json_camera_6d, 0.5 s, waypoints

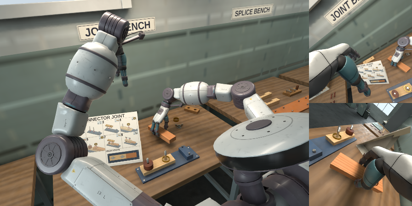R 44 190 1269, 7 88 47, -76 35 -55, 52, tips 22 21 153, 34 93 155, 9 93 154. L -155 -113 852, 7 88 47, 45 40 -80, 119, tips 21 14 152, 30 -130 154, 6 -130 154. Base. Camera 1702, -7 -88 -48
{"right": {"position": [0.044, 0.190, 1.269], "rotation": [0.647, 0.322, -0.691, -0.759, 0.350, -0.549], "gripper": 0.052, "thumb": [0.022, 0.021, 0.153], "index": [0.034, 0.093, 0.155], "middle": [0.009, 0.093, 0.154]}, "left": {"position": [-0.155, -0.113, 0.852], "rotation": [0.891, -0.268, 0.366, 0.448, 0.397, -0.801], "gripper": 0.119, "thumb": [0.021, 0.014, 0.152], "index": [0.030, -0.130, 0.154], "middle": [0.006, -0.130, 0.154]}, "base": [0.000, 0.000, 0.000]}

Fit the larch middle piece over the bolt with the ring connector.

{"right": {"position": [0.076, 0.184, 1.156], "rotation": [0.962, 0.064, -0.267, -0.265, 0.470, -0.842], "gripper": 0.038, "thumb": [0.023, 0.046, 0.149], "index": [0.033, 0.081, 0.153], "middle": [0.008, 0.081, 0.151]}, "left": {"position": [-0.155, -0.113, 0.852], "rotation": [0.892, -0.265, 0.367, 0.448, 0.399, -0.800], "gripper": 0.119, "thumb": [0.021, 0.014, 0.152], "index": [0.030, -0.130, 0.154], "middle": [0.006, -0.130, 0.154]}, "base": [0.000, -0.001, 0.000]}
